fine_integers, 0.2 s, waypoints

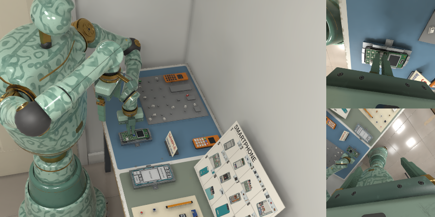R 348 -138 510, 0 0 -100, 0 -100 0, 110. L 301 190 40, 6 -2 -100, 84 54 4, 7. Base. Camera 761 -1052 1465, -18 70 -69, 95 31 7
34757,-13791,50966,31391,17,-76,11000,30084,19030,4009,14800,27030,170,718,0,0,0

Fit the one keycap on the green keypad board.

34746,-13776,50973,31391,19,-74,11000,30032,18984,3971,14919,26967,162,1218,7,29,-3
